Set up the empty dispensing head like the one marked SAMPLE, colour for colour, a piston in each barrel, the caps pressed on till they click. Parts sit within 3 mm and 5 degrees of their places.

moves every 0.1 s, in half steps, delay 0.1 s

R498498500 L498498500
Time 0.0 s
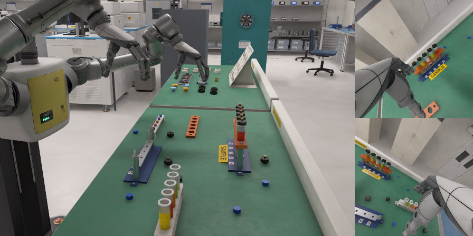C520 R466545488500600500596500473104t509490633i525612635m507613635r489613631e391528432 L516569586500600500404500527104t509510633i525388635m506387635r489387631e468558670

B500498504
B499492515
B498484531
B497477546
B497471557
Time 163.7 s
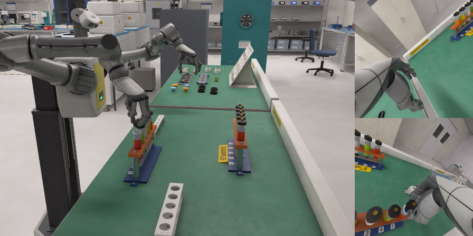C520 R470589508500600500573500432024t515529634i525569635m506569635r489547560e368531499 L518583690500600500403500523069t512492634i526407636m507406636r489456571e460569771

R498502500t501519495
R496498500500498500500t501519495
Rt501519495
R498498502500500500500t501519495
R500502500t501519495
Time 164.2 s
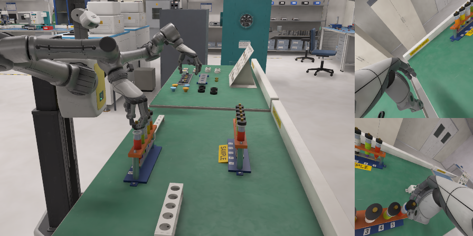C520 R469590507500600500574500433024t515529634i525569635m506569635r489547560e367531500 L518584690500600500403500523069t512492634i526407636m507406636r489456571e460569771

R500510498t501519495
R498516498t501519495
R498516500t501519495
R498518502t501519495
R498520502t501519495
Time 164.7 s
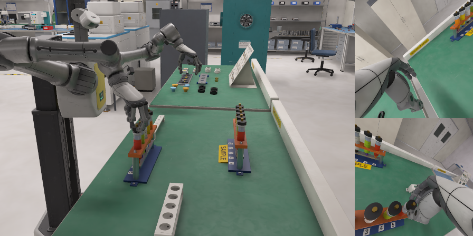C520 R470593507500600500574500432024t515529634i525569635m506569635r489547560e367531500 L518584690500600500403500523069t512492634i526407636m507406636r489456571e460569771

R498516500t501519495
R496514500t501519494
R498510498t501509498i499495499m500496499
R498504498t500500501i500500501m500500501
R498500498t500499500i500501500m500501500
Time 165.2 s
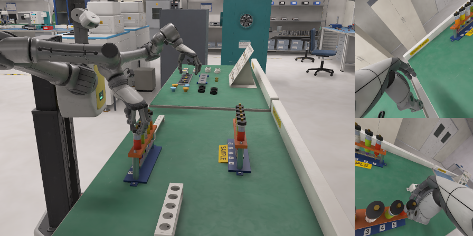C520 R470595507500600500574500432024t515529633i525569635m506569634r489547560e368531499 L518584691500600500403500523069t512492634i526407636m507406636r489456571e460569771

Rm500501500
Rt500500499i500501499m500501499
Ri500501500m500502500
Rt499496500i500506500m500506500
Rt499493500i500509500m500509500r500498505
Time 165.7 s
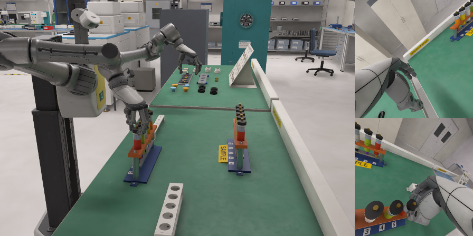C520 R470595507500600500574500432029t515526633i525572635m506572634r489547560e368531500 L518584690500600500403500523069t512492634i526407636m507406636r489456571e460569771

Rt499495500m500507500
R498492502r500499506
R498480500m500502501r500499506
R504464498t500500501m500501501r500499505
R519452490500496500500r500499504
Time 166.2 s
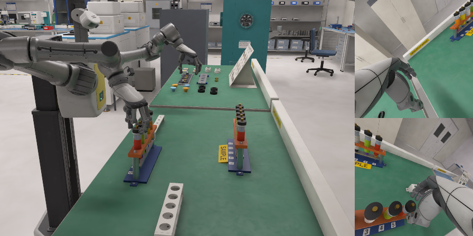C520 R470594507500600500574500432044t514520633i526580635m507580635r489545567e367530500 L518584690500600500403500523069t512492634i526407636m507406636r489456571e460569771

R538450482500492500500t500498500i500503500m500503500r500499502
R560462472500488500500t499494500i500507501m500506500
R573476465500486500500t499491500i500510501m500509500
R577488462500486498500t498490500i500510500m500510500
R573496465498486498500
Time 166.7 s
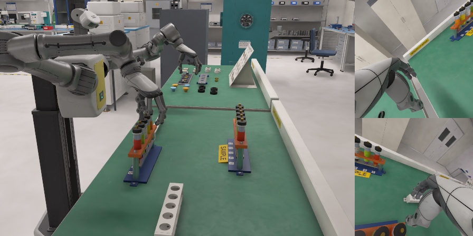C520 R484583500499600501579501439059t512513634i526589636m507589635r489543571e377531496 L518584690500600500403500523069t512492634i526407636m507406636r489456571e460569771

R557500470498488498500
R540500480498492498500
R521498490500496498500
R510498495500498498500
hold
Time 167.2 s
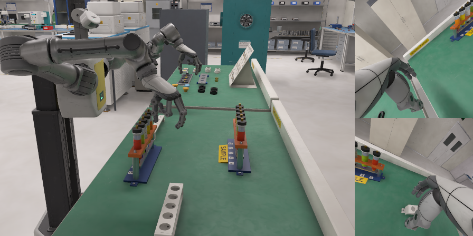C520 R496583494499600501584501446069t512508634i526594635m507594635r489543571e388533492 L518584690500600500403500523069t512492634i526407636m507406636r489456571e460569771

hold
hold
R494496505
R487488513
R476476522
R461464534500498500500
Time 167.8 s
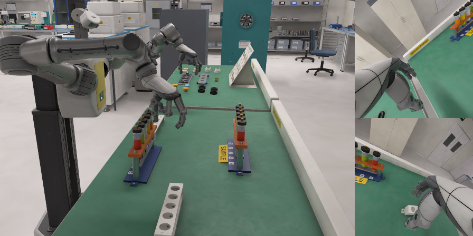C520 R495583494500600500584500446069t512508634i526594635m507594635r489543571e388533492 L518584690500600500403500523069t512492634i526407636m507406636r489456571e460569771

R452456545500496500500
R447452550
R450454547500498500500
R458462540500498500500
R469472529
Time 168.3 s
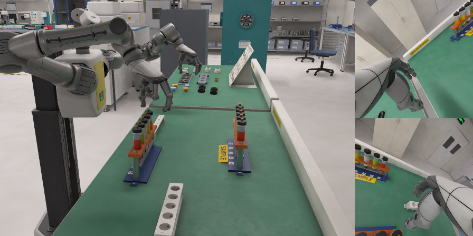C520 R485574504501600500585499447069t512508634i526594635m507594635r489543571e378531495 L518584690500600500403500523069t512492634i526407636m507406636r489456571e460569771

R482482518500498502500
R491490509
hold
hold
hold
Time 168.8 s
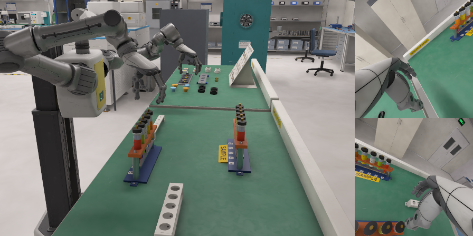C520 R480569509500600499586499449069t512508634i526594635m507594635r489543571e375531496 L518584690500600500403500523069t512492634i526407636m507406636r489456571e460569771

hold
hold
hold
hold
hold
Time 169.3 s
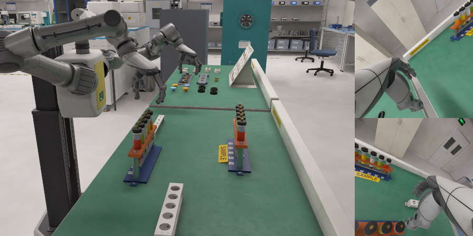C520 R480569509500600499586500449069t512508634i526594635m507594635r489543571e375531496 L518584690500600500403500523069t512492634i526407636m507406636r489456571e460569771

hold
hold
hold
hold
hold
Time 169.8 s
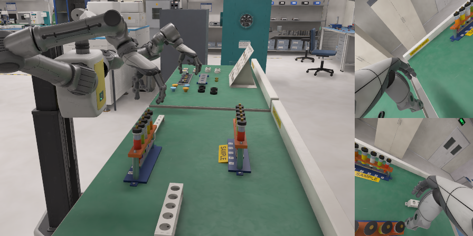C520 R480569509500600499586500449069t512508634i526594635m507594635r489543571e375531496 L518584690500600500403500523069t512492634i526407636m507406636r489456571e460569771

done
